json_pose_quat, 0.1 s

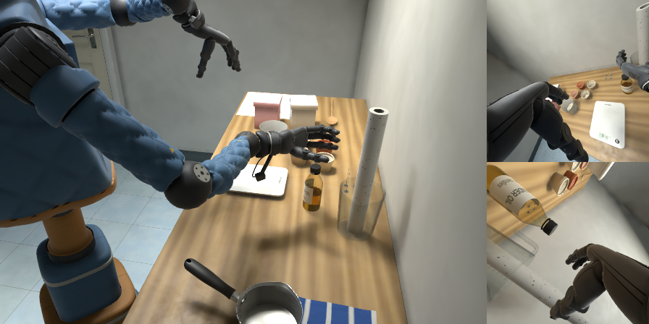R 645 -342 1138, 50 -86 -1, 86 50 -3, 84, tips 16 -3 124, 28 97 125, 6 97 125, -17 97 121. L 497 -26 1301, 0 0 -100, -100 0 0, 96, tips 17 13 122, 29 -106 123, 6 -107 125, -18 -107 121. Camera -22 -943 1641, 47 71 -53, 83 -55 0
{"right": {"position": [0.645, -0.342, 1.138], "rotation": [0.603, 0.344, 0.623, -0.360], "gripper": 0.084, "thumb": [0.016, -0.003, 0.124], "index": [0.028, 0.097, 0.125], "middle": [0.006, 0.097, 0.125], "ring": [-0.017, 0.097, 0.121]}, "left": {"position": [0.497, -0.026, 1.301], "rotation": [0.000, 0.707, -0.707, -0.001], "gripper": 0.096, "thumb": [0.017, 0.013, 0.122], "index": [0.029, -0.106, 0.123], "middle": [0.006, -0.107, 0.125], "ring": [-0.018, -0.107, 0.121]}}

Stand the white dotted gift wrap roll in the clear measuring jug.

{"right": {"position": [0.634, -0.322, 1.154], "rotation": [0.604, 0.344, 0.622, -0.361], "thumb": [0.017, -0.003, 0.124], "index": [0.028, 0.096, 0.125]}, "left": {"position": [0.498, -0.026, 1.301]}}
